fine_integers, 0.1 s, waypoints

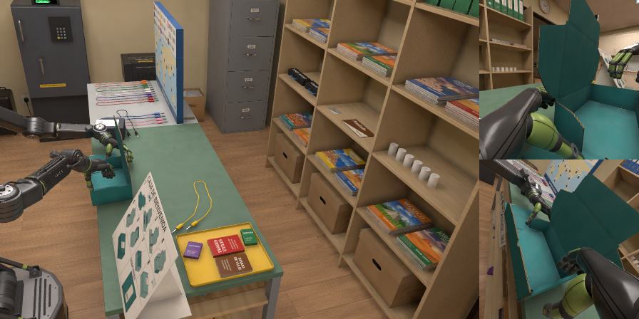R 491 -136 968, 10 9 -99, 67 73 13, 70, tips 15 4 125, 21 89 126, 4 90 126, -12 90 122, -27 92 108. L 582 124 886, -11 -79 -60, -77 45 -46, 96, tips 24 12 123, 21 -106 124, 4 -106 125, -12 -107 121, -28 -103 103. Base. Camera 480 -1515 1899, 35 78 -52, 93 -36 7
49129,-13634,96847,11223,28661,1845,7024,1495,415,12465,2110,8919,12565,394,8960,12550,-1219,8955,12172,-2710,9191,10824,58228,12351,88579,9851,-22478,10486,9600,2432,1187,12301,2093,-10599,12410,394,-10632,12533,-1241,-10686,12133,-2763,-10323,10285,0,0,0

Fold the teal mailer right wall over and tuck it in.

50401,-13657,96413,6863,30217,1935,7065,1507,387,12463,2108,8936,12564,380,8872,12488,-1217,8972,12171,-2710,9187,10827,57652,11900,86877,9900,-22456,10720,9600,714,1986,11795,2108,-10600,12409,369,-10581,12511,-1230,-10766,12137,-2788,-10447,10194,9,1,1
